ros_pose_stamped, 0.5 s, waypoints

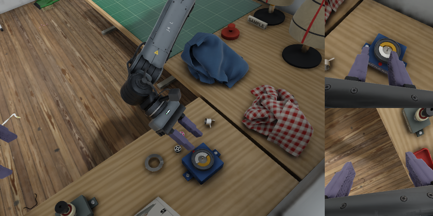R 535 -8 955, -1 23 -97, 95 31 7, 94. L 473 448 860, 46 68 -57, 83 -56 -1, 37. Base. Camera 772 414 1408, -60 -7 -79, 1 100 -10
right_pose: {position: {x: 0.5350, y: -0.0080, z: 0.9555}, orientation: {x: -0.579, y: -0.807, z: -0.092, w: 0.071}}
right_gripper: {position: 0.0940}
left_pose: {position: {x: 0.4731, y: 0.4480, z: 0.8598}, orientation: {x: -0.784, y: -0.414, z: -0.406, w: 0.220}}
left_gripper: {position: 0.0366}
base: {forward: 0.0000, left: 0.0000, turn_left: 0.000}

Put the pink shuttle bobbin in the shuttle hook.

right_pose: {position: {x: 0.5348, y: -0.0080, z: 0.9554}, orientation: {x: -0.579, y: -0.807, z: -0.092, w: 0.071}}
left_pose: {position: {x: 0.4274, y: 0.4238, z: 0.8507}, orientation: {x: -0.860, y: -0.251, z: -0.425, w: 0.129}}
base: {forward: 0.0000, left: -0.0001, turn_left: 0.000}
